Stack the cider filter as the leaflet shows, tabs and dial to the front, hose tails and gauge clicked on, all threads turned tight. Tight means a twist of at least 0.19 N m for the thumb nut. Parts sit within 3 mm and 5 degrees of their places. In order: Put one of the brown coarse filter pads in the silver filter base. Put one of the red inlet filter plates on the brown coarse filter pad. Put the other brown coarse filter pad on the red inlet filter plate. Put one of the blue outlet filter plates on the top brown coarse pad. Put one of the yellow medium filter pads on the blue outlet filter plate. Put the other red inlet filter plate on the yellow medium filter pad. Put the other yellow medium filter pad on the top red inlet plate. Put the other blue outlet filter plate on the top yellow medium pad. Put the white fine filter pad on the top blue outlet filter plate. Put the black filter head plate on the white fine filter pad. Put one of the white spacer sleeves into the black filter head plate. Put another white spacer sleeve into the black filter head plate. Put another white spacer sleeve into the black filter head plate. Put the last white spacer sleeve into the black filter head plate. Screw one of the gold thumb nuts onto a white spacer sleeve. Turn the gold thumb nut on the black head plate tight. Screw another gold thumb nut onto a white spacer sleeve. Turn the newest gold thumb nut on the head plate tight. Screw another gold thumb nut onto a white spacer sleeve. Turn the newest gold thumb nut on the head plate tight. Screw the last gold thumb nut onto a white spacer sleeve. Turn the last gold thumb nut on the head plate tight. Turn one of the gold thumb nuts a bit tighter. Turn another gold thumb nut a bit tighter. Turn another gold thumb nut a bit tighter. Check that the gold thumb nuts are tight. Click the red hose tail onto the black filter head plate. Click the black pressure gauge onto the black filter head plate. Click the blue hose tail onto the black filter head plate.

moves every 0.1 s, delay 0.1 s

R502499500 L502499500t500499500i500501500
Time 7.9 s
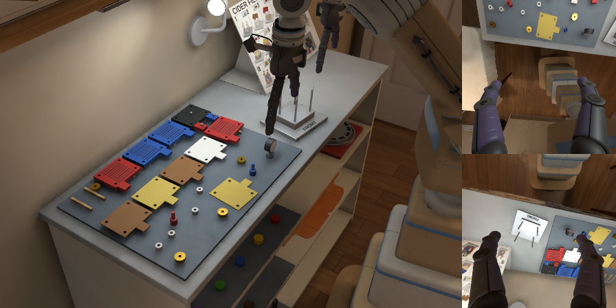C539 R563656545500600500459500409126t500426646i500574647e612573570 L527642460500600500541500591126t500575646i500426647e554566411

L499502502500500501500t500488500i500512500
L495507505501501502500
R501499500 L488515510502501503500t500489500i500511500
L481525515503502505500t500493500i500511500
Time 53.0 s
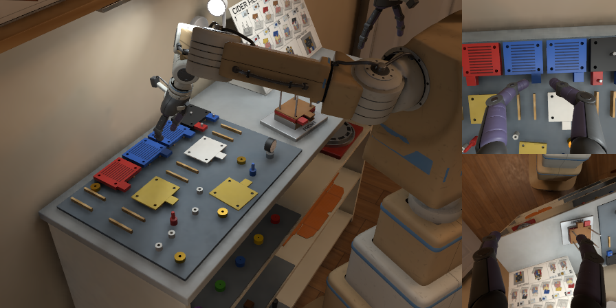C539 R604656571500600500415500447126t500426646i500574647e659573565 L458699520471594519555500583034t500526646i500475647e494611460

hold
hold
hold
L502498500
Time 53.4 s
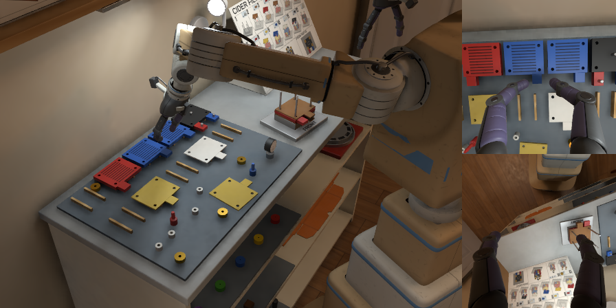C539 R604656571500600500415500447126t500426646i500574647e658573565 L458700520471594519555500584034t500526646i500475647e494611459

hold
hold
L501503499
L500509498
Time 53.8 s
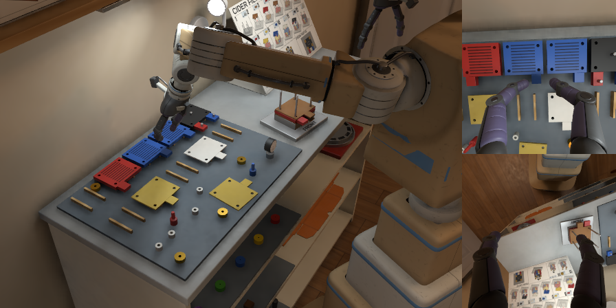C539 R604656571500600500415500447126t500426646i500574647e658573565 L458700520471594519555500584034t500526646i500475647e494612459

L499518496
L498525496
L499524497
L500520498
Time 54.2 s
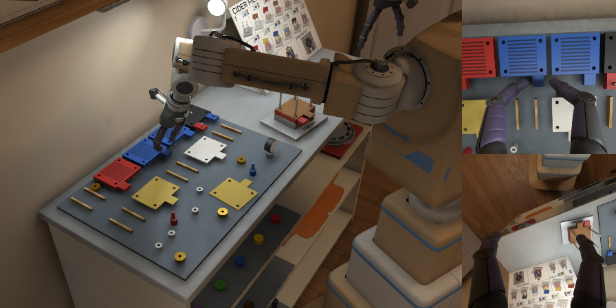C539 R604656571500600500415500447126t500426646i500574647e658573565 L457709519471594518555500584034t500526646i500475647e494616460

L501513499
L502508500
hold
L502499499
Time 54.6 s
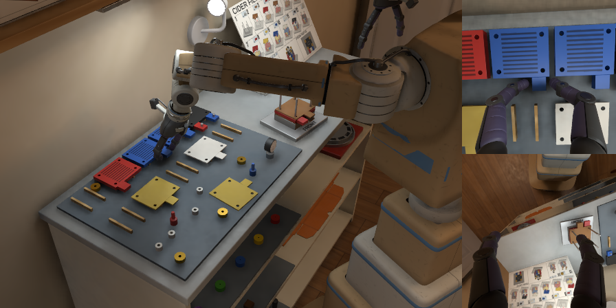C539 R604656571500600500415500447126t500426646i500574647e658573565 L456715519471594519555500584034t500526646i500475647e494620462

L502498499
Lt500494500i500505500
hold
Lt500494500i500505500
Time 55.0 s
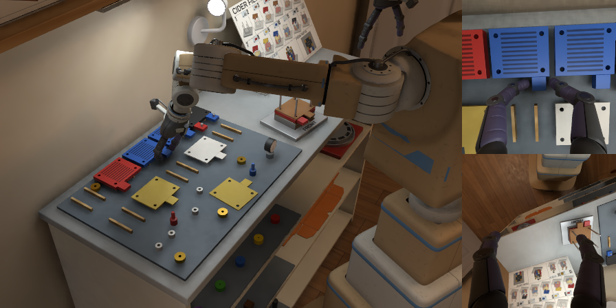C539 R604656571500600500415500447126t500426646i500574647e658573565 L456715519471594519555500584030t500523647i500477647e494620462

Lt500494500i500505500
Lt500494500i500505500
Lt500498500i500501500
Lt500485493i500522490
Lt500472484i500541476
